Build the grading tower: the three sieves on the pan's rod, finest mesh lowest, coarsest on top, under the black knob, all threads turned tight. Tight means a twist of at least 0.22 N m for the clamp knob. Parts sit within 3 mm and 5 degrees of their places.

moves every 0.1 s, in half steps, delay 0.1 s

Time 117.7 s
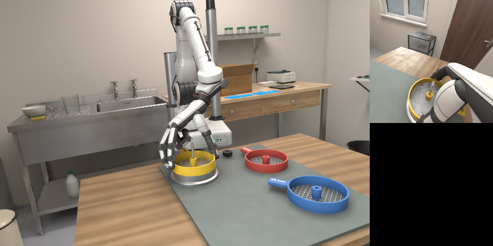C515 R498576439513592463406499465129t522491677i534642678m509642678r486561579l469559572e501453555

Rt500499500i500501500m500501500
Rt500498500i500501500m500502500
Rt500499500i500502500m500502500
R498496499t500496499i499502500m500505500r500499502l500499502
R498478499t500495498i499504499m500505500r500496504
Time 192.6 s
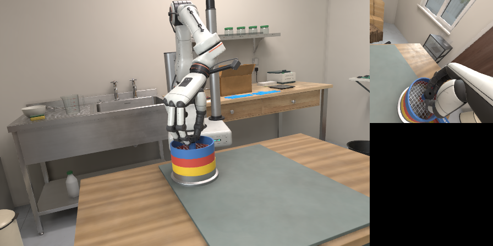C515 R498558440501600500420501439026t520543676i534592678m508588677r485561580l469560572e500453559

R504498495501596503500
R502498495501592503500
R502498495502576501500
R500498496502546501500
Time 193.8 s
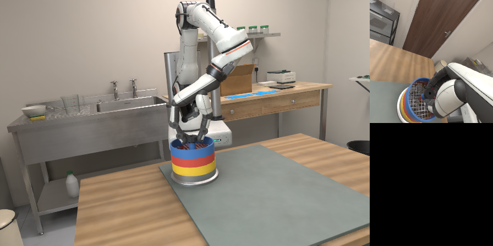C515 R500559440499600500402499520023t521544676i534592678m509586676r486561581l469559573e508459532

R499500497500544500500i496477492
R497500497501554498500r500501499
R495502496501558498500
R495502496500558500500
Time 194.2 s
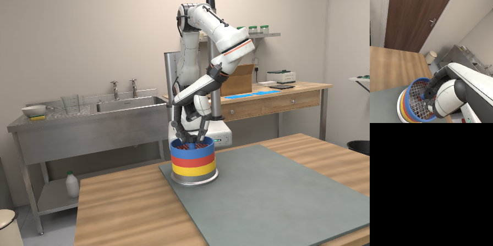C515 R500559440500600500414500550023t521544676i534591678m509586677r486561580l468560572e508462525

R495500496500556500500
R495500498500556500500
R495502498500554500500
R492502499501552498500
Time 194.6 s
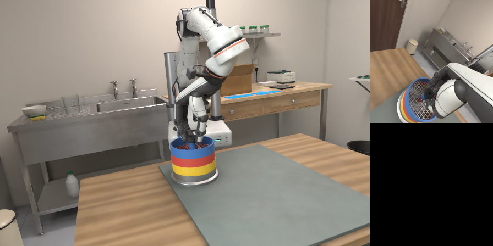C515 R500559439499600500442499581023t519545676i534591678m509586677r486561580l468560572e508468515

R492500499501550498500
R494500499500548500500t512538485
R494500499500546500500
R493500501498544499500
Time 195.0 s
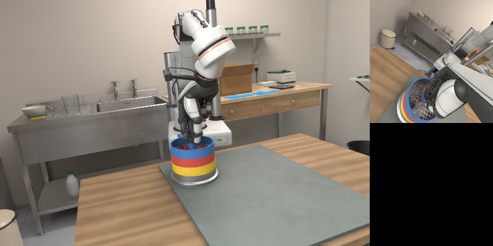C515 R500559438499600501474499597023t518545675i534591678m509586677r486561580l468560572e505472508

R493500501498540499500
R493500501500536500500
R493500501500532500500t515538485
R493500501498520499500
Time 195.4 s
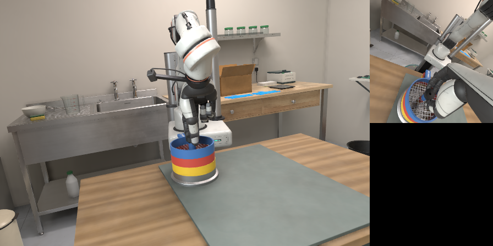C515 R500559438499600501502499600022t516545675i534590678m509587677r486561580l468560572e501474506

hold
R494500504500504500500t518538485i496477492m499484493
hold
hold
R493500501500500500500t514530490i496483494m499488495
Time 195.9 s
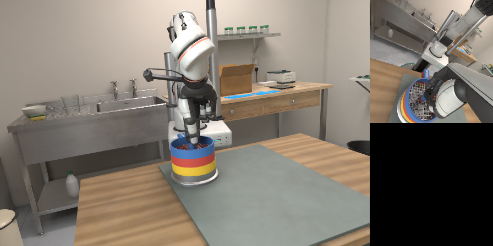C515 R500559438500600500507500600022t516545675i535590678m509587677r486561580l468560572e500474506

R492498503t505510498i498494499m500496499
R492498503500500500500t500499500i500501500m500501500
Rt500499500
Rt501499500i500502500m500502500
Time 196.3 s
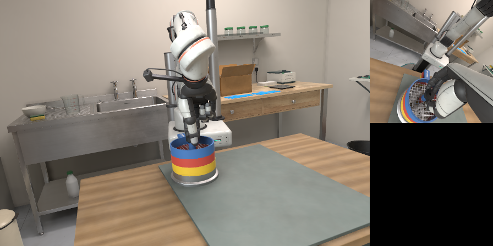C515 R500558438500600501506499600025t515543676i535591678m509587677r486561580l468560572e500474506

Rt501499500i500502500m500502500
Rt503495500i500506500m500506500r500499502l500499502
R497496501t505488500i499510500m500513500r500500505l500500504
R499478502t506482500i499515500m500520500r500499506l501498505
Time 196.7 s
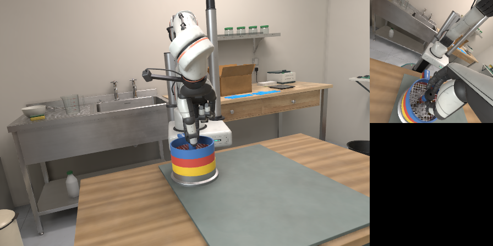C515 R499558438500600501506499600031t515540676i535594678m509591678r486561580l468560573e500474506

R498458504t504483501i499516500m500519500r500499504l502497508
R499438508496500500500t502490501i500510500m500510500r500496506l501498505
R500426515491500500500t500497500i500504500r500498506l500500504
R502428529485500500500r500498505l500500502
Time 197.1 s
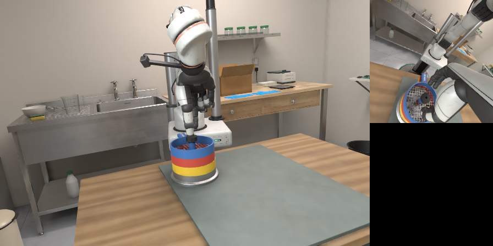C515 R499548439500600498506502600071t521520677i534612678m509613678r486558588l469557581e500472508

R500438544478500499500r500500503l500500502
R498448552476500500500r500500503
R500452553473500501500r500500502l501499501
R501456551474500499500l501499501
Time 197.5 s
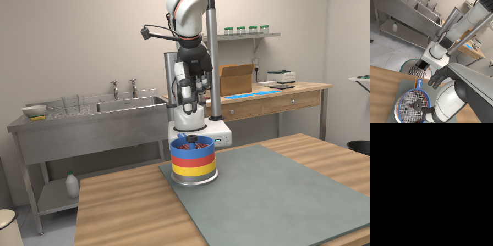C515 R499535447500598481506519598070t521521676i534612678m509613678r486557593l469557583e500461526

R500458548476500500500
R498466539480500500500
R498478528487500499500
R498488514
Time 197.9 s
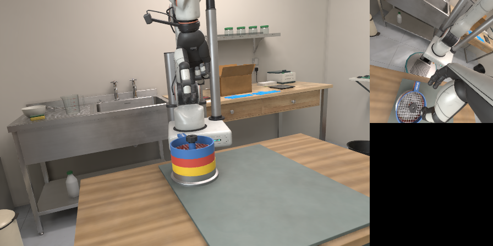C515 R499527455500593464506536593070t521521676i534612678m509613678r486557594l470556584e499454549

hold
hold
hold
hold
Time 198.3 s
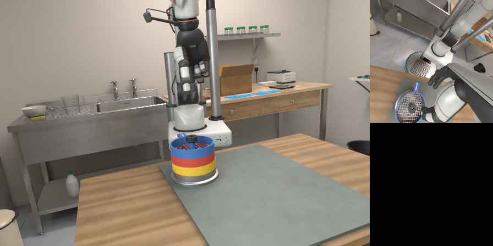C515 R499526456500593463506537593070t521521676i534612678m509613678r486557594l470556584e499453552

hold
hold
hold
hold
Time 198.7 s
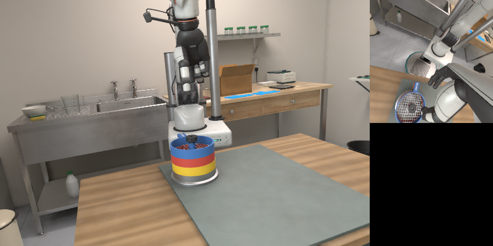C515 R499526456500593463506537593070t521521676i534612678m509613678r486557594l470556584e499453552

hold
hold
hold
hold
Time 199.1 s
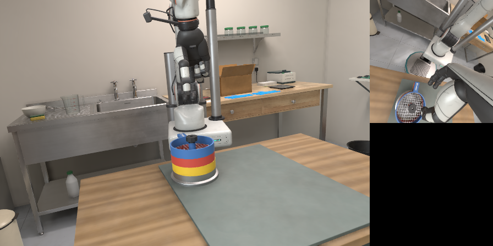C515 R499526456500593463506537593070t521521676i534612678m509613678r486557594l470556584e499453552

done
